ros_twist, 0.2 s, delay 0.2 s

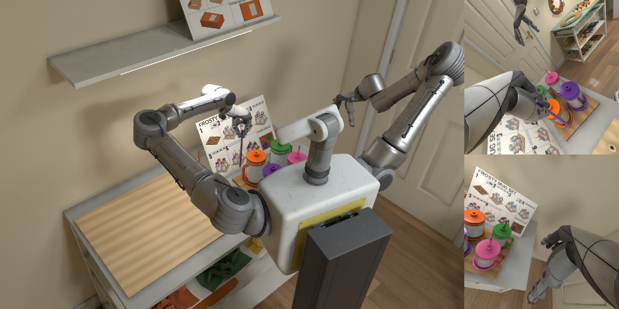R 489 -465 386, 0 0 -100, 100 0 0, 104, tips 9 -10 133, 25 112 135, 7 113 135, -11 113 131. L 607 -53 342, 0 -3 -100, 9 100 -3, 0, tips 17 -42 134, 26 -54 136, 7 -57 135, -11 -44 67. Base. Camera -547 536 1320, 69 -33 -64, -42 -91 1

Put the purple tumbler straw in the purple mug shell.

right_twist: {linear: {x: 0.000, y: 0.000, z: 0.000}, angular: {x: 0.00, y: 0.00, z: 0.00}}
right_gripper: {position: 0.104}
right_thumb: {thumb_x: 0.000, thumb_y: 0.000, thumb_z: 0.000}
right_index: {index_x: 0.000, index_y: 0.000, index_z: 0.000}
right_middle: {middle_x: 0.000, middle_y: 0.000, middle_z: 0.000}
right_ring: {ring_x: 0.000, ring_y: 0.000, ring_z: 0.000}
left_twist: {linear: {x: -0.044, y: -0.201, z: 0.051}, angular: {x: 0.00, y: 0.00, z: 0.00}}
left_gripper: {position: 0.000}
left_thumb: {thumb_x: 0.000, thumb_y: 0.000, thumb_z: 0.000}
left_index: {index_x: 0.000, index_y: 0.000, index_z: 0.000}
left_middle: {middle_x: 0.000, middle_y: 0.000, middle_z: 0.000}
left_ring: {ring_x: 0.000, ring_y: 0.000, ring_z: 0.000}
cmd_vel: {linear: {x: 0.000, y: 0.000}, angular: {z: 0.00}}
